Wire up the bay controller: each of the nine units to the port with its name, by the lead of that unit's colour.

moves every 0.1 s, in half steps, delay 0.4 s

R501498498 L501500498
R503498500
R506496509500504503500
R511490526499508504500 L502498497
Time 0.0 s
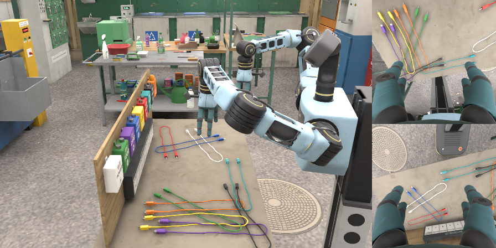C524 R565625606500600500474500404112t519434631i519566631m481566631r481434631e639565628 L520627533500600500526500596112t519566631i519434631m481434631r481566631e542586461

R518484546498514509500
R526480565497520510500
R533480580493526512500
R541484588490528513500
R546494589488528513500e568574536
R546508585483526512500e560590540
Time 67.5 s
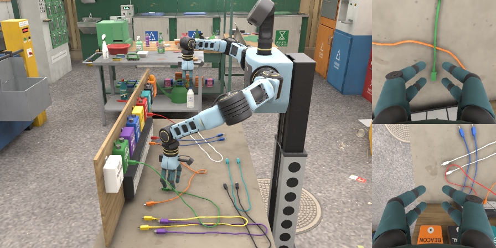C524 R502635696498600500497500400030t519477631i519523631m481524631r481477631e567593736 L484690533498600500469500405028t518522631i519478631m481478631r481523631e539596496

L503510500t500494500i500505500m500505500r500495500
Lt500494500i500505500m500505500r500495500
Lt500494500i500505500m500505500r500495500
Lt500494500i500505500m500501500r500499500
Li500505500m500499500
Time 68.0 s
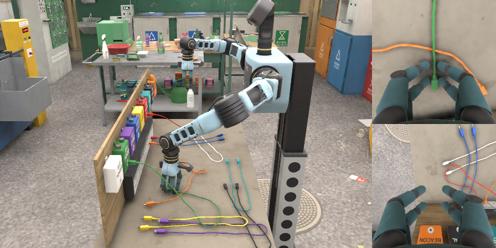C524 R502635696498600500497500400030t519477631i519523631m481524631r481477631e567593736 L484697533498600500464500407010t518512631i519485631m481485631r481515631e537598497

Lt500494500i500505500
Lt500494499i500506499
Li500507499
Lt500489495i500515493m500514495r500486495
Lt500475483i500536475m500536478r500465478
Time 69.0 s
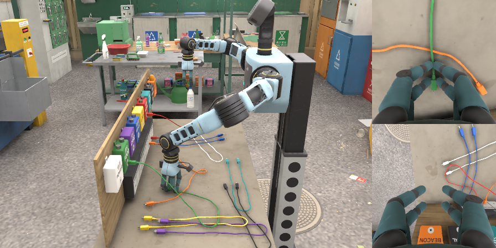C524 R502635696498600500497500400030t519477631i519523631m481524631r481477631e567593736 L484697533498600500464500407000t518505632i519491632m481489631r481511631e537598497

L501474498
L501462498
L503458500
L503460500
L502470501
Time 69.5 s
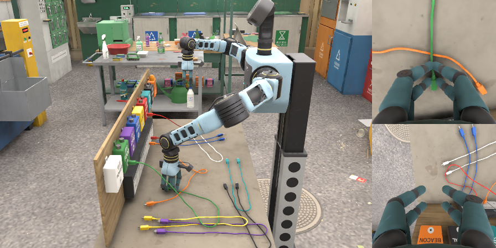C524 R502635696498600500497500400030t519477631i519523631m481524631r481477631e567593736 L484695533498600500464500407000t518502630i519493631m481489631r481510631e538598497

L502482501
hold
L503496500
hold
hold
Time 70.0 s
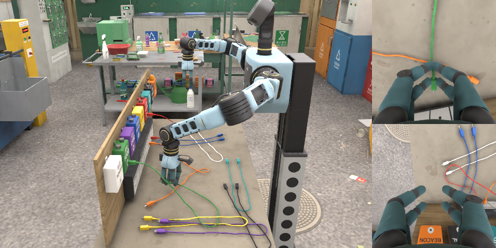C524 R502635696498600500497500400030t519477631i519523631m481524631r481477631e567593736 L484688533498600500464500407000t518502630i519493631m481489631r481510631e540595495

hold
R500498490 L504492501
R497500478500496500500 L507480500
R490500447500490500500 L516458505
R481500418500484500500e434490478 L526434509500498500500e516492492
R472500384500478500500 L541408516e544480475
R466502362500472500500 L556392519501496498500e554478471
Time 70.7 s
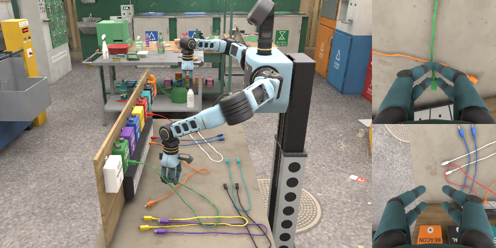C524 R502634694498600500498500400030t519477631i519523631m481524631r481477631e566593736 L484687533498600500464500407000t518502630i519493631m481489631r481510631e541595494

R464502348499470502500 L571386526
R463502342499470502500 L578388529501496498500
R463502342499470502500e386488402 L576404529
R464502348499470502500 L565424524
R467502365499472502500 L545450516
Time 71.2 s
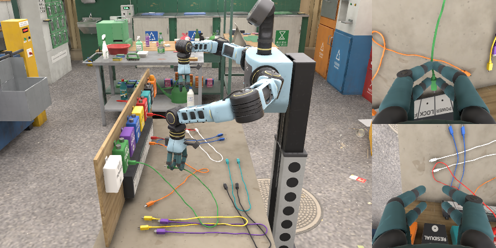C524 R495635667499600500517500401030t519477631i519523631m481524631r481477631e546591727 L495665537498600501466500406000t518502630i519493631m481489631r481510631e551591489

R472502387499476502500 L527470510
R482500421498484503500 L515486506t500465469
R489500454498490503500
R497498480
hold
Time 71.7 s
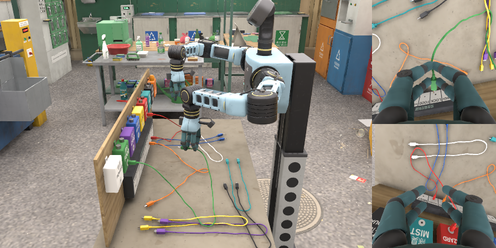C524 R487636637499600500536501407030t519477631i519523631m481524631r481477631e526589706 L505652541498600501467500406000t518502630i519493631m481489631r481510631e559591486

R502500501
L502498501
hold
hold
B500502501
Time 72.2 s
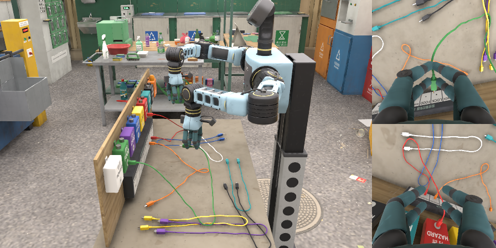C524 R486636633498600499539500408030t519477631i519523631m481524631r481477631e523589701 L506652541498600501467500406000t518502630i519493631m481489631r481510631e560591486

B501510503
R503498500 B502520506
B502530509
B502539513
B503547515
B504553517
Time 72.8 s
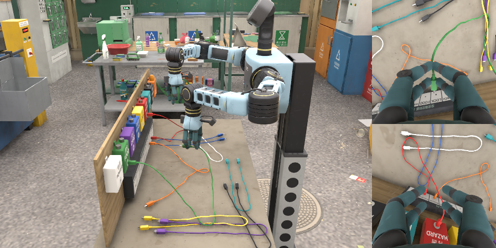C524 R486636631498600499539500408030t519477631i519523631m481524631r481477631e521589696 L506651539498600500468500405000t518502630i519493631m481489631r481510631e560591481

B504557518
B504559519
B504559519
B504557519
B503554517
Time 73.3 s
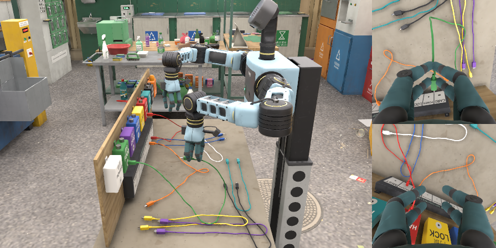C524 R482636595498600499545500411030t519477631i519523631m481524631r481477631e514589665 L508652505498600501473500404000t518502630i519493631m481489631r481510631e566591453

B503549515
B503541513
B502532511
B501523508
B501513504
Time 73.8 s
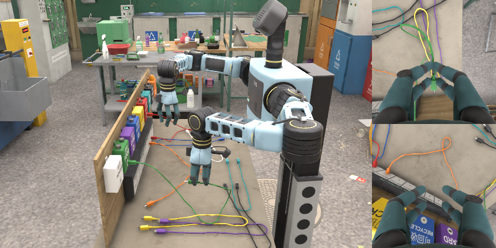C524 R481636560498600499550501414030t519477631i519523631m481524631r481477631e508589629 L512652471498600501479501402000t518502630i519493631m481489631r481510631e574591421

hold
hold
hold
hold
hold
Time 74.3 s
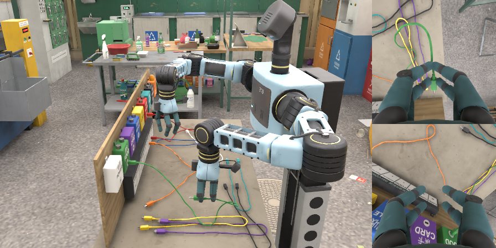C524 R482636543498600499553501415030t519477631i519523631m481524631r481477631e507589617 L516652455498600501482501402000t518502630i519493631m481489631r481510631e577591410

hold
hold
R498504499
R496510489500498500500
R487522468500496500500
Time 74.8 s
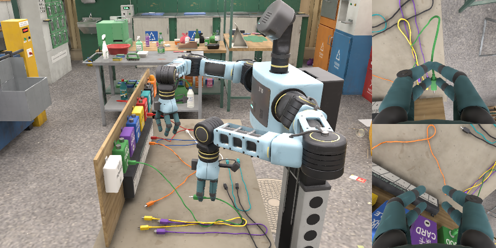C524 R481636544498600499553500415030t519477631i519523631m481524631r481477631e507589616 L515652456498600501482500402000t518502630i519493631m481489631r481510631e577591410

R478536443500494500500
R468558423500492500500
R462576411499490502500
R464598415499490502500
R468612426499490502500
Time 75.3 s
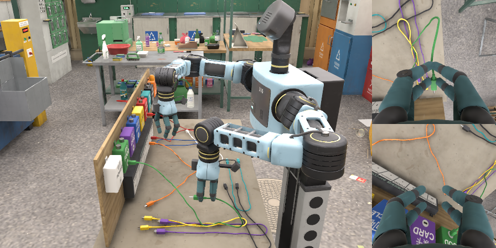C524 R480638540498600499554500416030t519477631i519523631m481524631r481477631e505591611 L515652456498600501482500402000t518502630i519493631m481489631r481510631e577591410

R474628441499490502500
R480636453498488503500
R483636462498488503500 L502498504
R487628470498488503500
R492608481498490503500
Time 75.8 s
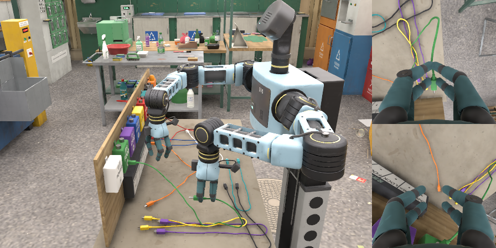C524 R472657522500600500560500420030t519477631i519523631m481524631r481477631e503600591 L515652456498600501482500402000t518502630i519493631m481489631r481510631e577591410

R496584489499492502500
R498554496
R500530500
hold
hold
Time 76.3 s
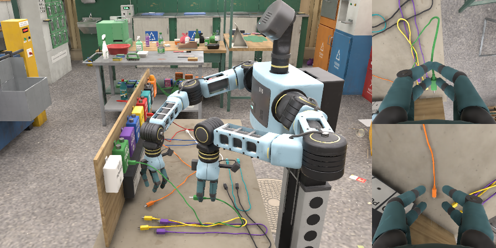C524 R469684515499600499566500425030t519477631i519523631m481524631r481477631e507612579 L515652456498600501482500402000t518502630i519493631m481489631r481510631e577591410

hold
hold
R506516505499506502500t500505500i500495500m500495500r500504500
R508532506499510502500
R508540506499510502500t500505500i500495500m500495500r500504500
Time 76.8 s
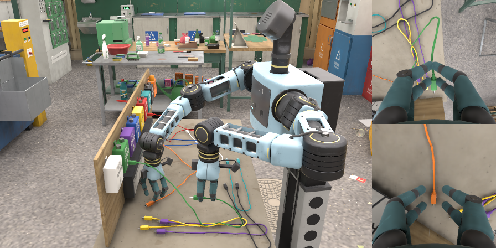C524 R468690514499600499567500426030t519477631i519523631m481524631r481477631e508614578 L515652456498600501482500402000t518502630i519493631m481489631r481510631e577591410

R505534506t500505500i500495500m500495500r500504500
R503522502t500505500i500495500m500495500r500504500
Rt500505500i500495500m500495500r500504500
Rt500505500i500495500m500495500r500504500
Rt500505500i500495500m500495500r500504500
Rt500505500i500495500m500495500r500504500
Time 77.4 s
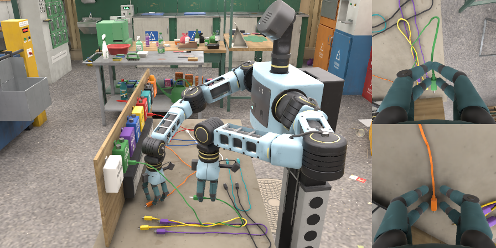C524 R469697515498600499563500423015t519485631i519516631m481516631r481483631e509618577 L515652456498600501482500402000t518502630i519493631m481489631r481510631e577591410

Rt500505500i500495500m500501500r500499500
Rt500505500i500495500m500501500
Rt500505500i500495500
Rt500506500i500495500
Rt500506499i500494499
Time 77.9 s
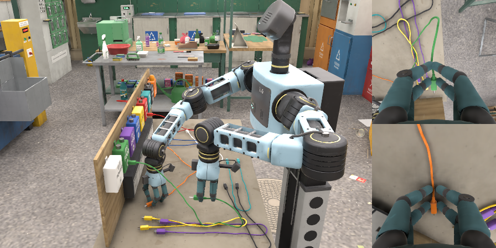C524 R469697515498600499563500423002t519491631i519510631m481512632r481486631e509618577 L515652456498600501482500402000t518502630i519493631m481489631r481510631e577591410

Rt500506499i500492499
R503504502t500511495i500485493m500487495r500511496
Rt500526484i500464475m500466479r500533481
R502504504t500537470i500452452m500453459r500546462
R502498504t500539465i500450444m500452451r500548454
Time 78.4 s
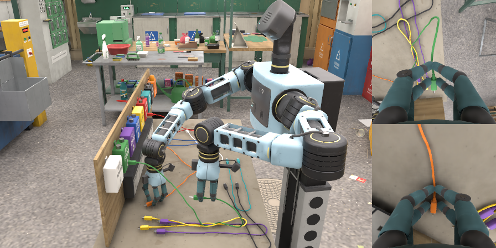C524 R469697515498600499563500423000t519494633i519509633m481513632r481484631e509617577 L515652456498600501482500402000t518502630i519493631m481489631r481510631e577591410

R501488506r500547455
R500474503t500537468i500452446
R502460501
R504458501
R503460502
